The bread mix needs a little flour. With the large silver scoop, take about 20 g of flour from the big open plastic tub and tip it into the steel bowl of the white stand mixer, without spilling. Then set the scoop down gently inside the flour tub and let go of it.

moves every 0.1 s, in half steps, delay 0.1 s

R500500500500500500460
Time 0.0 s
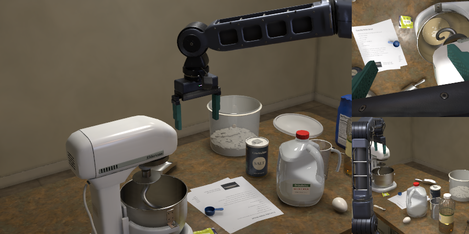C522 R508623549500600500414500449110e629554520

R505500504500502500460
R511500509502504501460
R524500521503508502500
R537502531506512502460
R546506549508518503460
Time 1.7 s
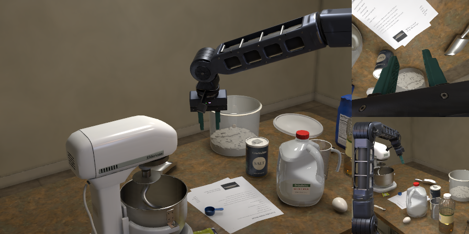C522 R518647595505595529400503509038e624556526

R458584602518536499500
R446584592516530500500
R432584584513524500500
R418584576510520500500
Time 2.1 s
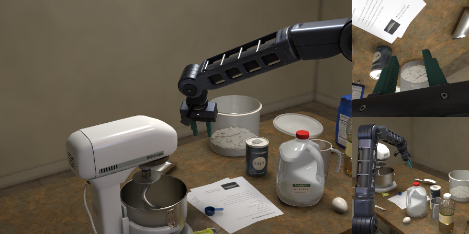C522 R513661611513592537404501529038e608564532

R406586569506514499500
R398586562504512501500
R395586560502510501500
R393586559502510501500
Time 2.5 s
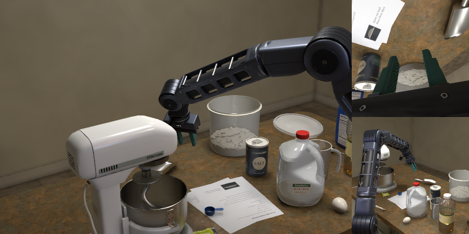C522 R499674623517590539408501539038e589576539

R393586559502508501500
R396582556503508500500
R402576550503508500500
R413568546
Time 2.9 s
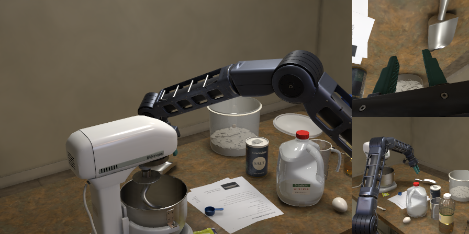C522 R482687632519590539410500543038e572593547

R428558540500506500500
R445544531
R460532522500504500500
R475520513
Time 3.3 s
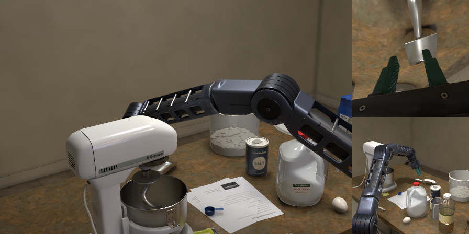C522 R470697639521590538412501547038e561610553

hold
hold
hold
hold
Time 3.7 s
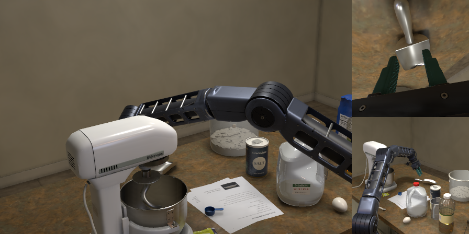C522 R467700640521590538412500548038e558615555

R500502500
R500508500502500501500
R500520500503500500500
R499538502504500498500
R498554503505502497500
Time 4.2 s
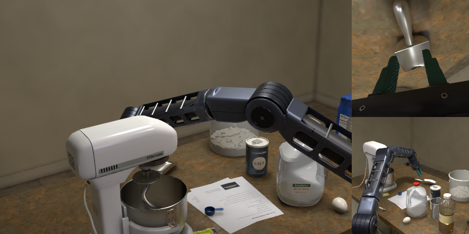C522 R467701640521590539412500548038e558615555

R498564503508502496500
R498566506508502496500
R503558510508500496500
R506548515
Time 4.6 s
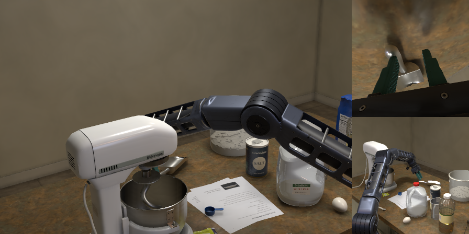C522 R466712641524587543413500548038e554621554

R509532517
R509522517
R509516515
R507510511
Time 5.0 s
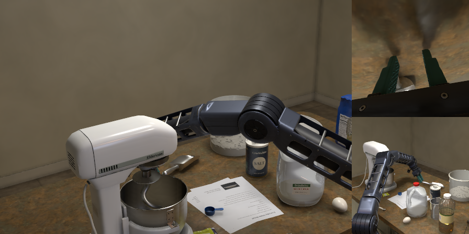C522 R467717644524587544412500548038e553623555

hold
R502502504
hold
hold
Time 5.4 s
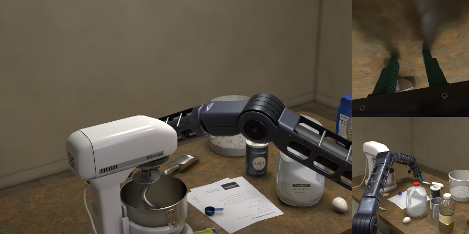C522 R468718645524587544412500548038e553624555

hold
R500492500500502500500
R500482500
R502464501
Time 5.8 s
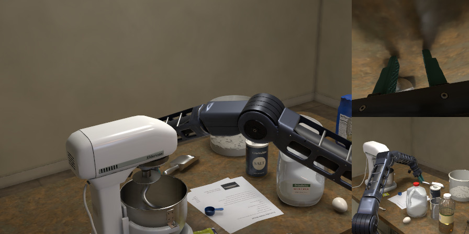C522 R468717645524587544413500549038e553624556

R503450502500504500500
R512442507
R526446513499506502500
R546454523499508502500
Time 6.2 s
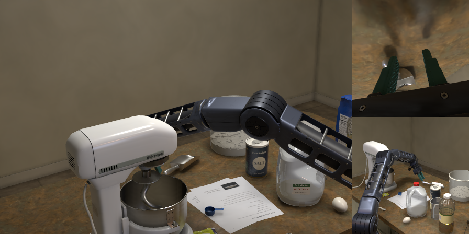C522 R469710645525587543413500550038e554621555

R564464532499512502500
R576476536497512500500
R577478538499512502500
R567486532498510499500
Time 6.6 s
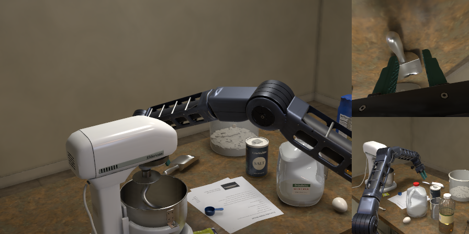C522 R480704651527587541417500556038e560613557

R550488524500508500500
R527494514
R513496505
hold
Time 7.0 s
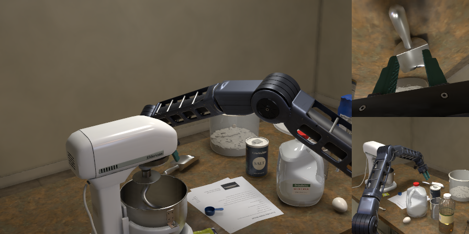C522 R486703654528587540419500558038e563610558

hold
hold
R500510500
R502522501
R502542501501498498500
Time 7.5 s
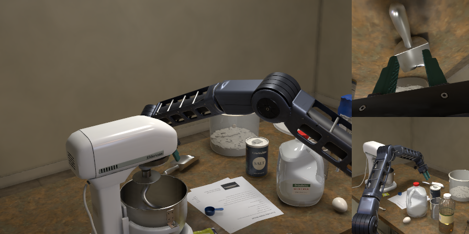C522 R486703654528587540419500558038e563609558

R502558504
R503562505501498498500
R507558511501498498500
R512544514
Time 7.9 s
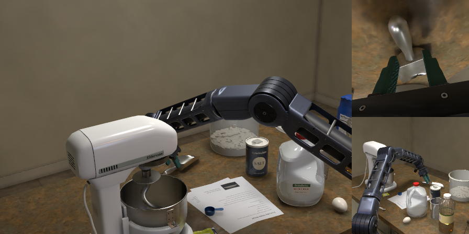C522 R487712655529587540418500558038e561613558

R512530517
R510520516
R509512512
hold
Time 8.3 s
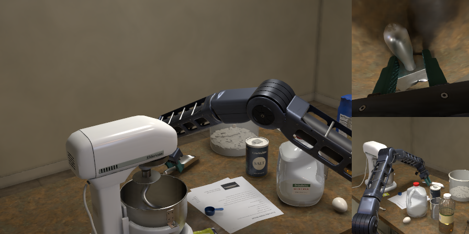C522 R489717657529587541418500557038e560615560

R503504505
hold
hold
hold
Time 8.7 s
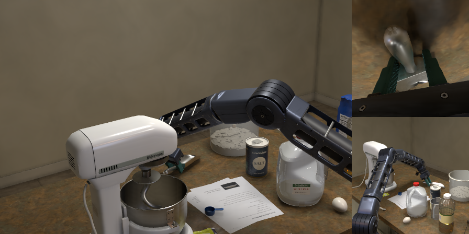C522 R489718658529587541418500557038e560615560

R500500500500500500462
hold
hold
hold
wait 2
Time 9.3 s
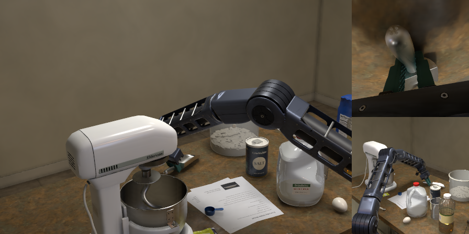C522 R489718658529587541418500557017e560615560

R500498500
R500492500
R500484500
R500468500
R500454500
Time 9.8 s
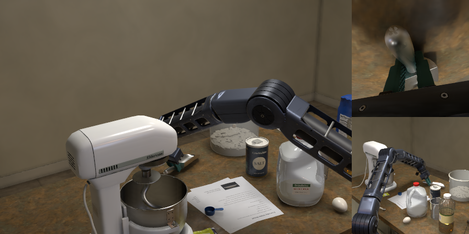C522 R489717658529587541418500557017e560615560

R503436500499500502500
R508420499498500503500
R517402498493500505500
R524390496491498508500
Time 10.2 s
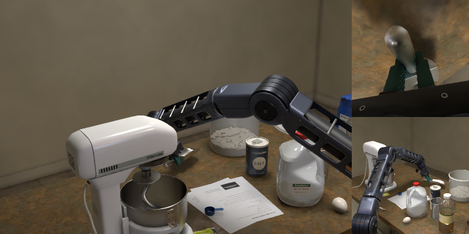C522 R489708658528587540418500557017e563611560

R532378495486498512500
R539374492480498515500
R549370493478498518500
R556368493474498520500
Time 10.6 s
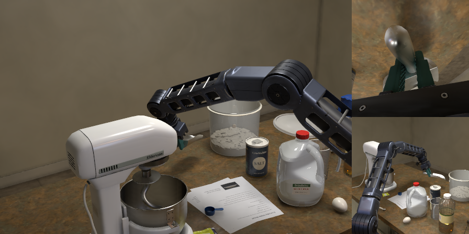C522 R494691657522591535417499556017e572599560

R556366490473498522500
R557366492473498522500
R559364490473498522500
R560364491473496522500
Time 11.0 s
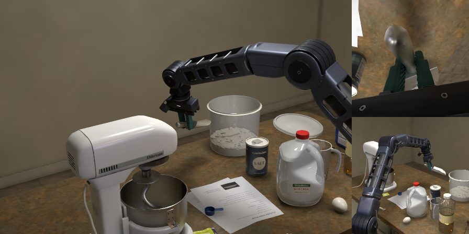C522 R502670656511597522417497556017e587586562

R562368495472496523500
R564376499472496523500
R569390509472498523500
R574406519473498522500
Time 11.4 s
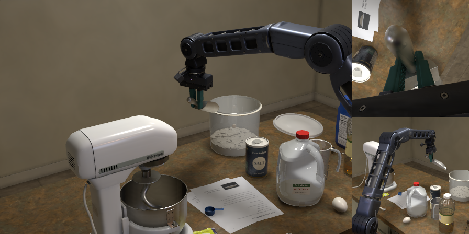C522 R513647655497600505417495555017e605575564

R579428539473498522500
R580446557473496522500
R580464580473496522500
R576480595473498525500
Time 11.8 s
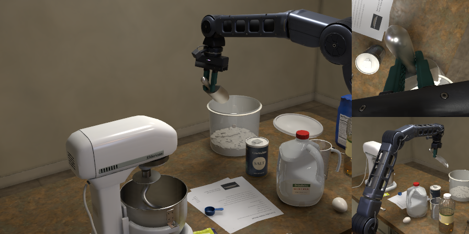C522 R524636659487599492417493555017e612573568

R567490603474498523500
R560496602477498520500
R547496593479498517500
R538498578483498515500
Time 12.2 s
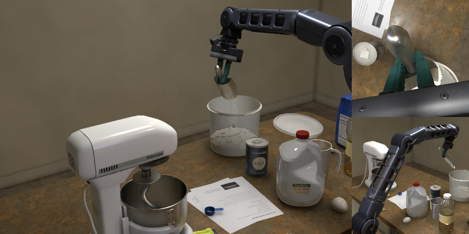C522 R535634675475594478417491555017e618579582

R527498559487498510500
R519498540491500508500
R512498524
hold
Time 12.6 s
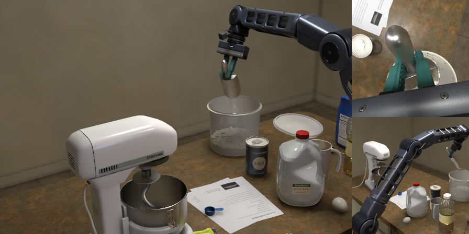C522 R540633685469590470417490555017e619587594

hold
hold
hold
R500514503497500500500
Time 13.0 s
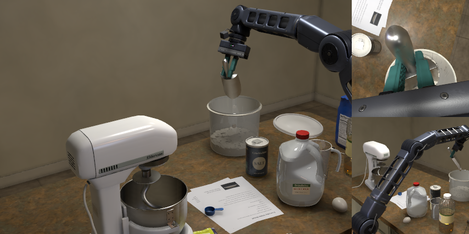C522 R540633687468590470417489555017e620588595

R502530504493500502500
R503560510486500505500
R505584514479500507500
R505606517474500510500
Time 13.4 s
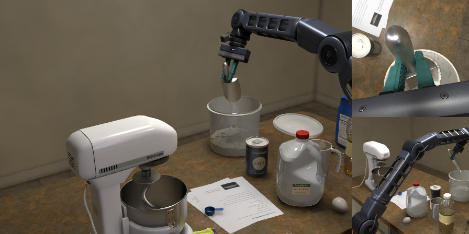C522 R541639688467588466417490556017e620589597

R504616518471500511500
R504618518471502511500
R505616519474502510500
R505604514478502508500
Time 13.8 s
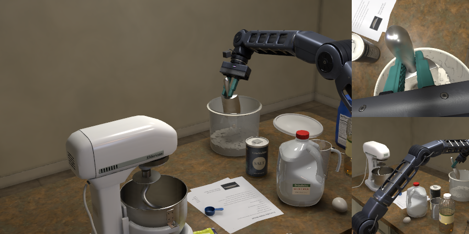C522 R541657690462580453418494557017e621598606

R504590511485500506500
R502574504
R502562504
R502556501
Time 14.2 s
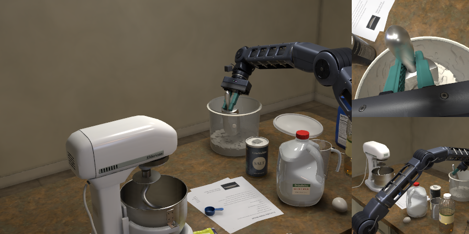C522 R542671692460575447418496557017e621606612

R502552501
R503546505
R504542511503500500500
R510530520504500498500
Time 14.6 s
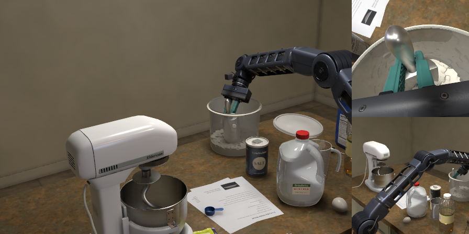C522 R542680693459574447418496557017e621608615

R513522528505500497500
R517514534508500496500
R517510536509500495500
R514508531515502494500
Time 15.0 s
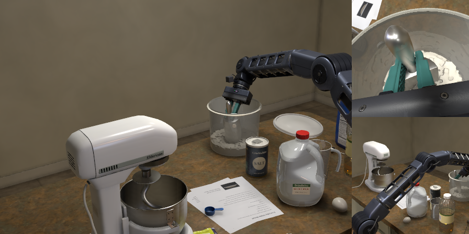C522 R544682697460576449418496557017e620611616

R510508523519502492500
R504508508524500488500
R500506497530500485500
R496504489532500485500
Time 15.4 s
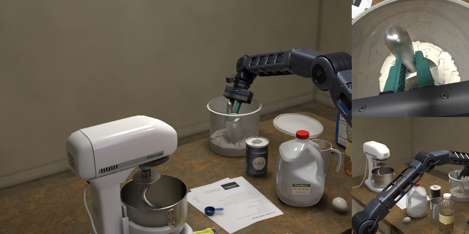C522 R545684700463582456418494557017e620610615

R494500485535500484500
R494490485535500484500
R495480486536500483500
R496466489536500483500
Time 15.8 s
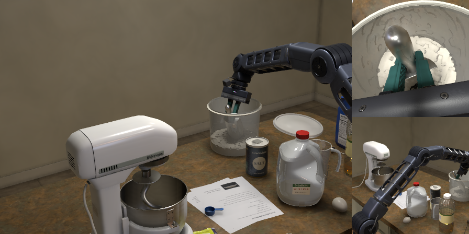C522 R544683697471592474417490555017e616598604

R495456491535500484500
R496448492534500483500
R496444492532500485500
R496442492532500485500
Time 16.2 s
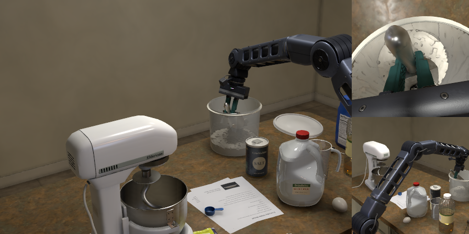C522 R544677696479597490416488554017e614592596

R498442493534500486500
R498444493536500483500
R497444495539500482500
R498446496540500481500
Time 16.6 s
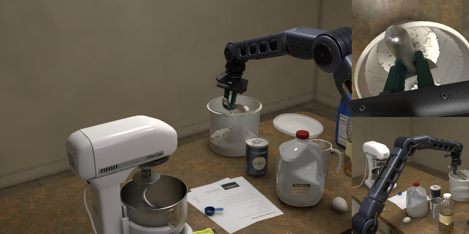C522 R543669695487599508415485551017e611584585

R498446496543500480500
R500448497544500479500
R498450496543500480500
R498460499535500484500
